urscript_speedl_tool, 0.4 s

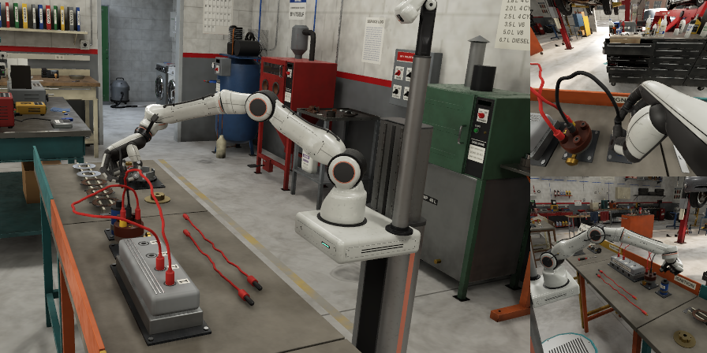R -458 551 1807, 16 83 -54, -97 3 -26, 2, tips 24 49 154, 26 81 157, 9 64 89, -15 61 80, -31 59 72. Base. Camera 1622, 2 26 96, 100 -6 0

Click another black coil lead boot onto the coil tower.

speedl(in_tool([-0.049, 0.012, 0.066, 0.00, 0.02, -0.03]), a=5)
rq_move(255)
set_thumb([0.000, 0.000, 0.000])
set_index([0.000, 0.000, 0.000])
set_middle([0.000, 0.000, 0.000])
set_ring([0.000, 0.000, 0.000])
set_little([0.000, 0.000, 0.000])
set_base([0.000, 0.000, 0.000])
